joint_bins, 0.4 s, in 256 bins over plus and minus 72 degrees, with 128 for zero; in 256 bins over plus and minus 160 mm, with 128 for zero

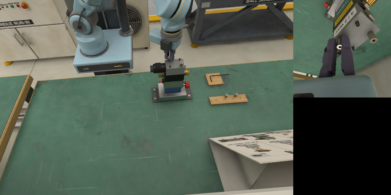R joints -78 31 -45 95 5 74 44, 408 380 215, 1 3 -100, 63 77 3, 9. Torso joints 473. Base. Camera 873 287 654, -56 -1 -83, 6 100 -5

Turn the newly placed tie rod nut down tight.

118 133 113 129 136 132 167 1 128 128 128 128
